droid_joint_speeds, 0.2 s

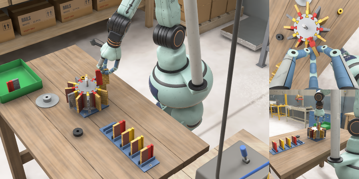R joints -35 -9 130 -30 46 -152, 305 137 190, 26 -14 -96, -87 -46 -17, 7, tips 0 -11 145, 14 8 147, -7 0 145. Torso joints 203. Base. Camera 528 1509 1120, -20 -78 -60, -97 25 0

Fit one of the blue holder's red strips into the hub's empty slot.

[0.01, 0.03, 0.04, -0.03, -0.07, 0.04, 1.00, 0.000, 0.000, 0.000, 0.000, 0.000, 0.000, 0.000, 0.000, 0.000, 0.000, 0.000, 0.000, 0.00]
